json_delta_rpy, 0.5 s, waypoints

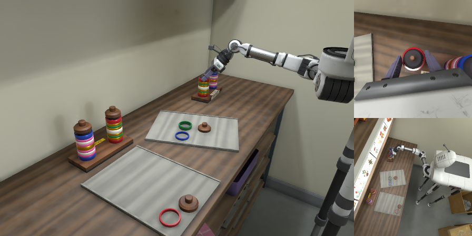R 845 -262 129, 58 27 -77, 42 -91 0, 59. Base. Camera 241 943 588, 48 -74 -47, -83 -55 3

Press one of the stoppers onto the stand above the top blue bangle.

{"arm": {"position": {"x": 0.0, "y": 0.1, "z": 12.6}, "grip": 0.63}, "base": {"forward": -0.4, "left": 0.4, "turn_left": 0.0}}
